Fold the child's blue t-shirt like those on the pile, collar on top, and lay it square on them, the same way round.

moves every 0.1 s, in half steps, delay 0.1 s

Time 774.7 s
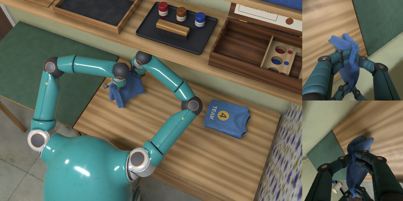C559 R461816486474589536553545428002t500490643i512509644m488510644e527792418 L436814468473589536447455572002t500509642i512490644m488491644e378763455

R499494484503520503500 L487494500503520501500i500526486
R499496484503520501500 L488494502503520503500
R499496484503520501500 L489494504503520503500
R498496482503520501500 L488496502503520501500t500469479
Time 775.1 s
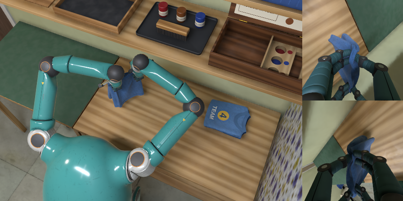C559 R461815482479588543539548421002t500490643i512508644m488510644e529789415 L433812468479588543461452579002t500509642i512490644m488491644e372762456

R498496482503520501500 L489496504503522501500
R498496482503522501500 L489496504503522501500
R499496484503522501500 L491496505504520501500
R499496484503522501500i500476487 L491496505504522501500
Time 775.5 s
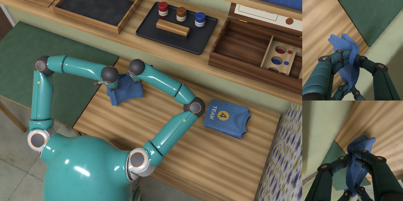C559 R460814478486587548525550417001t500490643i512508644m488510644e529787414 L431812469486587548475450583002t500509642i512490644m488491644e367762457

R497498484503522501500 L491496505503522501500
R497496484504522501500 L492498507503522501500
R497496484504522501500 L494498506503522501500
R497498484503520501500 L494498506503520501500m500525486
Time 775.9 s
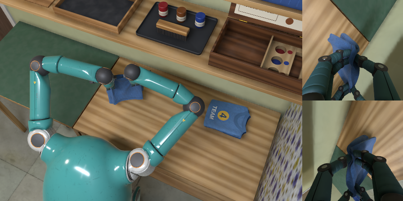C559 R460813474494585552511552415001t500490643i512508644m488510644e528785413 L430811470493585552489448585001t500509642i512490644m488491644e361763458

R495498485503520501500 L494498506504520501500
R495498485503520501500 L494496506504520499500e472500499
R495498485504520499500 L496496506502520499500e472500499
R496496487504520499500 L496496508502520499500
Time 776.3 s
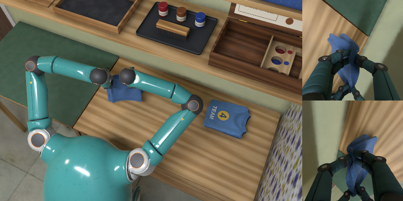C559 R459812471502584554498554416001t500491643i512508644m488510644e526782414 L428810472502584554502446584001t500509642i512490644m488491644e355763458

R496498489502520499500 L496498508502518499500
R496498489502518499500 L496500508503518501500
R494498489502516499500 L498500507504518501500
R494498489503516501500 L500498506504516499500
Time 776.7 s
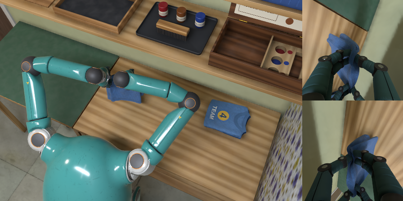C559 R459812469509583555488556418001t500491643i512508644m488510644e523780416 L428810473508583555513444582001t500509642i512490644m488491644e351765459

R497500491503516501500 L498498507502514499500
R497500491502514499500e486484503 L498500507500514500500
R496500493502512499500 L499500504502514499500
R496498493502512499500 L499498504502512499500
